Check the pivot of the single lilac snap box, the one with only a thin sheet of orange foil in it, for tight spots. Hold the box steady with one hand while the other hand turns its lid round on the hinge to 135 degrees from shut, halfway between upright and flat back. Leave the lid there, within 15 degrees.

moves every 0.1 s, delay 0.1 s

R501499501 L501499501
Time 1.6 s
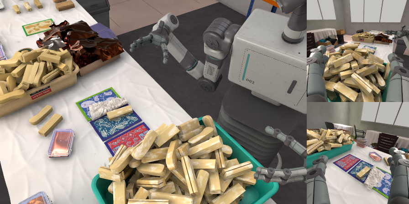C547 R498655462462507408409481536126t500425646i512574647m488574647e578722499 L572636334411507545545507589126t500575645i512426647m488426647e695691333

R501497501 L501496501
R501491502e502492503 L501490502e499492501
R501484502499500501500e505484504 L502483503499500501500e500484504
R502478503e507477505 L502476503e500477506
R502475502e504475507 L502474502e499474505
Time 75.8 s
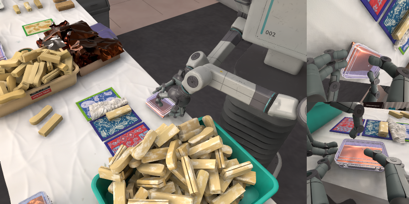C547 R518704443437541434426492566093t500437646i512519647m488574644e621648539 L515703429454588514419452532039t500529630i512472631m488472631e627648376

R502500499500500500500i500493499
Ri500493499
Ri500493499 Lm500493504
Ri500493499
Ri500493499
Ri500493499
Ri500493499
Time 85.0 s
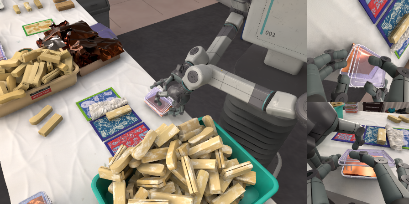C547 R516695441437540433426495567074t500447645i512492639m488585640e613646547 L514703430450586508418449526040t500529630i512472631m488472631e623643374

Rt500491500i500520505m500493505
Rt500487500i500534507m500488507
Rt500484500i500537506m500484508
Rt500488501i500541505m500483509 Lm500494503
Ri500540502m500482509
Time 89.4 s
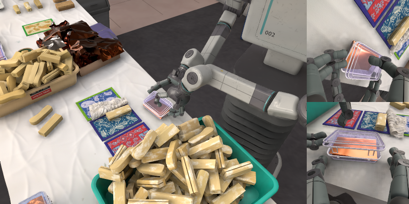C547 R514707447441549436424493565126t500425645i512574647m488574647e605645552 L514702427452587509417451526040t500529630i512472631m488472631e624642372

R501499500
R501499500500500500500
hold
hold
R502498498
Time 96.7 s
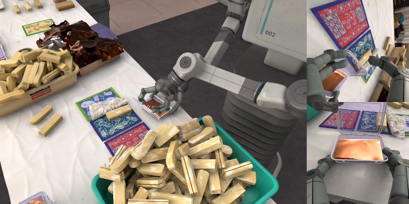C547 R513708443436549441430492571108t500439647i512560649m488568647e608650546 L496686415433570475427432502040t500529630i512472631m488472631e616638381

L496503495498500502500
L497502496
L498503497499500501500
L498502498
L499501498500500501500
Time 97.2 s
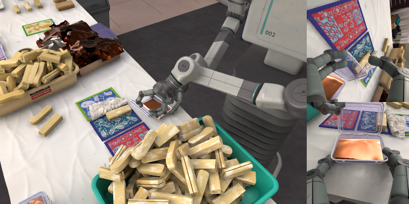C547 R513708443436549441430492571108t500439647i512560649m488568647e608650546 L493688414432568474429430504040t500529630i512472631m488472631e616638382

Ri500496500m500473504 L500499499500500501500
hold
L501499500
hold
hold
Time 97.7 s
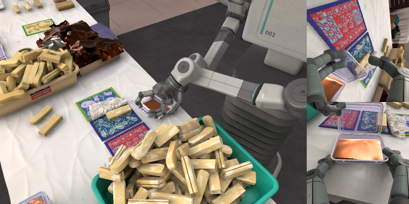C547 R513708443436549441430492571108t500439647i512560648m488568647e608650546 L493689413431567473429429504040t500529630i512472631m488472631e616639382

Rt500514502i500497501m500474504
Rm500475504 L502496500
L505492502
L509485504
L514477506
Rt500507501i500499500m500487503 L517470506
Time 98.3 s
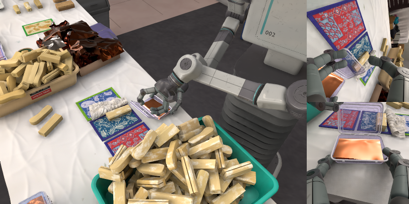C547 R513708443436549441430492571109t500439647i512560648m488568647e608650546 L496683415431567474429429504040t500529630i512472631m488472631e617638379

Rt500499500i500500499m500500501 L519465504
R501503500i500501500m500501500 L520463502
R501502501t500498500i500502500m500501500 L521462499
R501500502t500498500i500502501m500500501 L521463496e507496485
R501499502t500497500i500504501m500501501 L521464492
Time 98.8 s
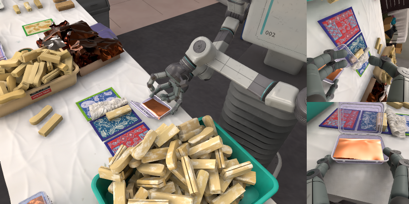C547 R513708443436550442430492571114t500436647i512562648m488572646e607650546 L507665415431567474429429504040t500529630i512472631m488472631e620635370

R501498501t500491500i500510500m500502501 L522465489
R501497500i500512498 L523466486
Rt500492499i500513497 L523470484
R501497500i500510497 L521476483
R501496500t500498499i500502499m500499500 L517483486
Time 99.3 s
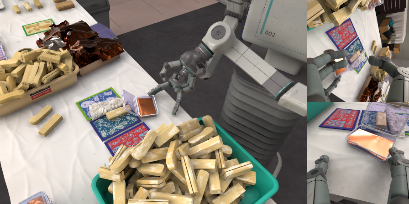C547 R513707443436550441430494571126t500426646i512577646m488574647e606649547 L518649408431567474429429504040t500529630i512472631m488472631e626632360

R500496499501501498500i500497500 L512489490
R498496498503501496500i500496501 L508493494
R496496498504500494500
R496495497505500493500
R496496496506501492500e451495513
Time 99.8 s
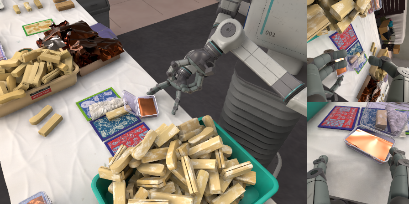C547 R512706442440558445430496571126t500425646i512574647m488574647e592648553 L521646405431567474429429504040t500529630i512472631m488472631e628632357

R495496495507501492500e450497508
R493496494507501491500e452499502
R492496492507501490500
R491496491507502489500
R492497491507502490500
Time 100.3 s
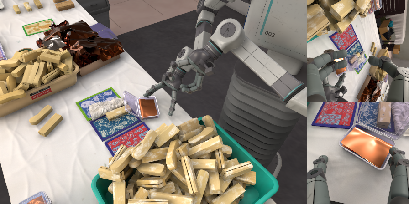C547 R508705439450574454431499572126t500425646i512574647m488574647e568648554 L521646405431567473429429504040t500529630i512472631m488472631e628632357

R493498493506501492500
R496499495505501494500
R497500496505501495500
R498501497504500496500
R499502498502500497500e487499496
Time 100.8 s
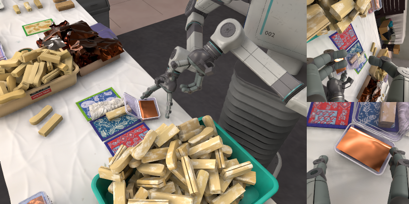C547 R505705436458583462432499573126t500425646i512575646m488574647e556649549 L521646405431567473429429504040t500529630i512472631m488472631e628632357

R500502499501500498500e492499498 L501499500
Re497500498
Ri500497501
hold
hold
R501496501i500496501
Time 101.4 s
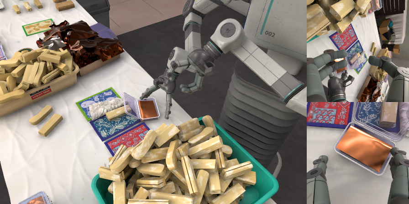C547 R504706436459584464432498573126t500425646i512576646m488574647e554649548 L521646405431567473429429504040t500529630i512472631m488472631e628632357

R501491501
R501487501499500499500i500497501
R500485501499501499500i500500501
R499487500500504500500i500502500
R496491499500508500500e499508492
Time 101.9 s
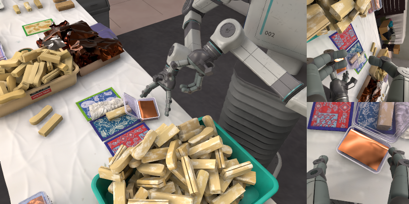C547 R504700436459584464434500575126t500425646i512573647m488574647e554649549 L521646405431567473429429504040t500529630i512472631m488472631e628632357

R493494497500514499500e500515484
R491495496501517499500
R491496496501518499500
R491498496500518499500e513528470
R491500497500519499500e519531466
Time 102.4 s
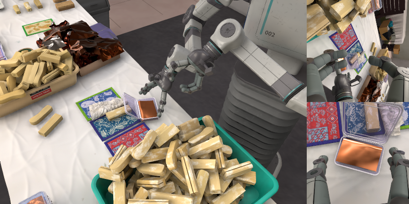C547 R499699435452585477458500591126t500425646i512574647m488574647e557659538 L521646405431568473429429504040t500529630i512472631m488472631e628632357

R492500497501519499500e523531461
R493501497501515500500e521525464
R495502498501511500500e514515474
R498505500500506500500
R500507500
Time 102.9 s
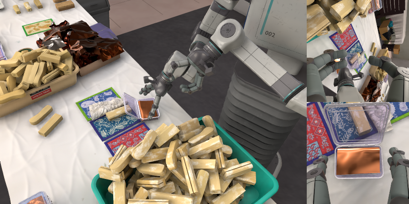C547 R495701434450586490481500598126t500425646i512574647m488574647e565670523 L521646405431567473429429504040t500529630i512472631m488472631e628632357

R501510501
R501510500
R501508500
R501506500
hold
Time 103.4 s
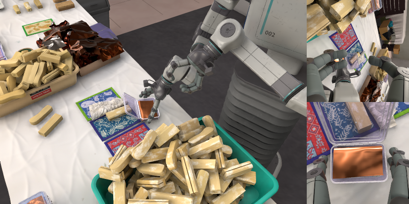C547 R495706434450586490481500598126t500425646i512574647m488574647e567670523 L521646405431567473429429504040t500529630i512472631m488472631e628632357

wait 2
Rt500505500i500495500m500495500
hold
Rm500496500
Rt500503499i500496499m500496499
Rt500503500i500496500m500496500
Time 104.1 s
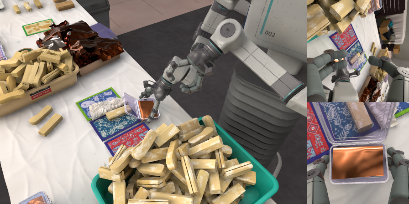C547 R495706434450586490481500598119t500431646i512567647m488567647e567670523 L521646405431567473429429504040t500529630i512472631m488472631e628632357

Rt500503500i500496500m500496500
Ri500495500m500495500
Rt500501500i500499500m500498500
Rt500507502i500496501m500495501
Rt500514503i500492502m500492502
Rt500515503i500490502m500490502
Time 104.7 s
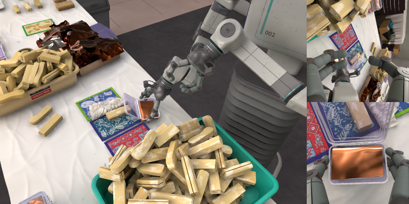C547 R495706434450586490481500598115t500433646i512565647m488565646e567670523 L521646405431567473429429504040t500529630i512472631m488472631e628632357

Rt500515502i500488502m500488502
Rm500487502
Ri500487502
hold
R501497500
R501493500
R501488500
R500482500e493500498
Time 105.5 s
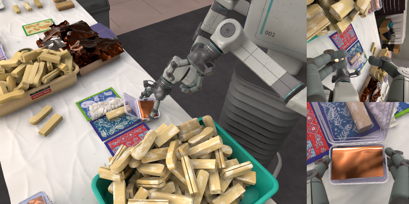C547 R495705434450586490481500598114t500433646i512564647m488564647e567670523 L521646405431567473429429504040t500529630i512472631m488472631e628632357

R499479500e491500497
R499479500e492501496
R500481499e495501495
R500485500e496500496
R501490500
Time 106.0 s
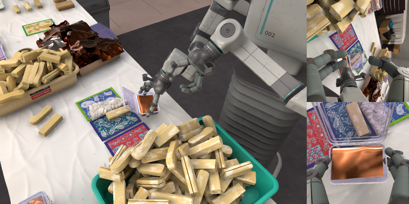C547 R494695433450586490481500598114t500433646i512564647m488564647e563670522 L521646405431567473429429504040t500529630i512472631m488472631e628632357

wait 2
R501498500
hold
R500497500 L504497499
R498495498 L508495497
R493492495500501500500 L514493494
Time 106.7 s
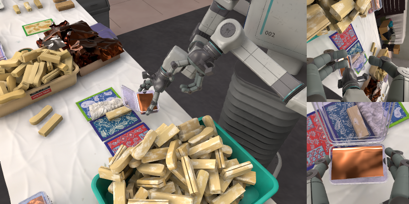C547 R494694433450586490481500598114t500433646i512564647m488564647e563670521 L522646405431567473429429504040t500529630i512472631m488472631e629632356

R487490492 L520490491
R479489488500501500500 L526487488
R473488485e475501477 L529485487e518502486
R467489481500502500500e471499473 L529485487e519502487
R463491480e471498470 L527487488e517501488
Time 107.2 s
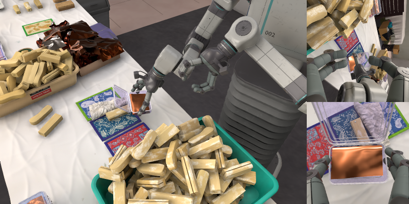C547 R483689427450586491482500598114t500433646i512564647m488564647e553671510 L533640399431567474429429504040t500529630i512472631m488472631e637633349

R459491477500502501500e471496467 L523488490
R458493476500502501500e471493466 L517492493
R457494476500502501500e472491466 L510494497
R457497477500502500500e474489467 L506496499
R456498476499502500500e474487466 L503498500
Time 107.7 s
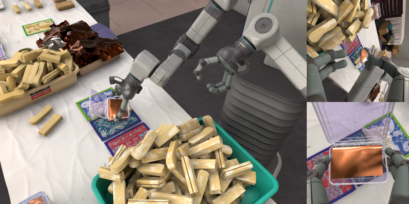C547 R460687415449586494486499599114t500433646i512564647m488564647e538667492 L542636395431567474429429504040t500529630i512472631m488472631e643632346

R457498476499502500500e476484466
R458500476e477482466
R457501475500502501500e478479464
R458505475e479477463
R460507476499502501500
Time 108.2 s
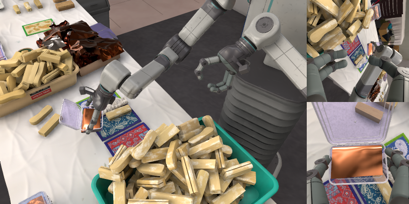C547 R437688402449586496490499600114t500433646i512564647m488564647e526657474 L542636395431567473429429504040t500529630i512472631m488472631e643632346

R462509478
R465511480499501501500
R470514482500501501500
R476517486500501501500
R484518490500501501500
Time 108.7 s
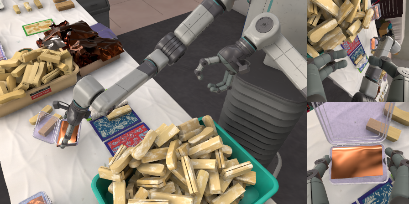C547 R417695391449586497493499600114t500433646i512564647m488564647e519642454 L542636395431567473429429504040t500529630i512472631m488472631e642632346

R490518494
R496514497
R500509500
R502505500
R503505501499501500500
